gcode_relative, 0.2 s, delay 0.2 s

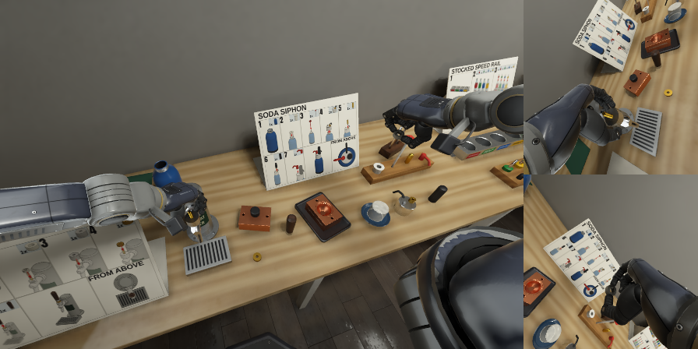R 421 -458 376, 27 -20 -94, 94 27 21, 9, tips 18 29 106, 18 62 108, 6 45 64, -10 42 58, -22 41 52. L 449 55 215, 0 1 -100, -70 72 1, 41, tips 14 -19 124, 23 -75 125, 6 -75 125, -10 -40 66, -21 -39 60. Base. Head -17 49. Camera 107 -25 726, 63 -20 -75, -30 -95 0

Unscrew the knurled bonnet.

T1 G91 G1 X0.0 Y0.0 Z0.0 A0.0 B0.0 C0.0 S5.3
T2 G91 G1 X0.0 Y0.0 Z-0.5 A0.2 B0.2 C-10.2 S40.7
